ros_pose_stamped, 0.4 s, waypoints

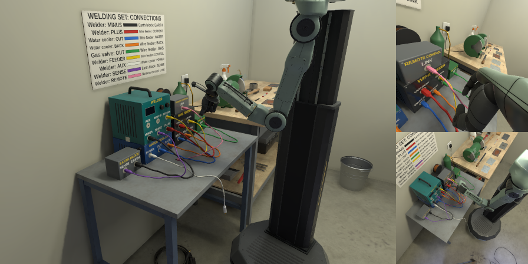R 158 -477 1018, 14 -31 -94, -93 -37 -2, 14, tips 22 33 129, 23 80 131, 8 53 89, -13 49 80. Base. Camera 1244 469 1480, -69 -63 -37, -67 74 0
pose: {position: {x: 0.1582, y: -0.4772, z: 1.0180}, orientation: {x: 0.813, y: -0.556, z: 0.149, w: 0.092}}
gripper: {position: 0.0137}
thumb: {thumb_x: 0.0223, thumb_y: 0.0334, thumb_z: 0.1287}
index: {index_x: 0.0230, index_y: 0.0796, index_z: 0.1308}
middle: {middle_x: 0.0083, middle_y: 0.0526, middle_z: 0.0891}
ring: {ring_x: -0.0135, ring_y: 0.0486, ring_z: 0.0797}
base: {forward: 0.0000, left: 0.0000, turn_left: 0.000}

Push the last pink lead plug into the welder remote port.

pose: {position: {x: 0.1756, y: -0.4430, z: 0.9815}, orientation: {x: 0.891, y: -0.438, z: 0.104, w: 0.049}}
gripper: {position: 0.0133}
thumb: {thumb_x: 0.0225, thumb_y: 0.0339, thumb_z: 0.1285}
index: {index_x: 0.0226, index_y: 0.0794, index_z: 0.1308}
middle: {middle_x: 0.0083, middle_y: 0.0527, middle_z: 0.0892}
ring: {ring_x: -0.0135, ring_y: 0.0486, ring_z: 0.0798}
base: {forward: 0.0001, left: 0.0000, turn_left: 0.000}
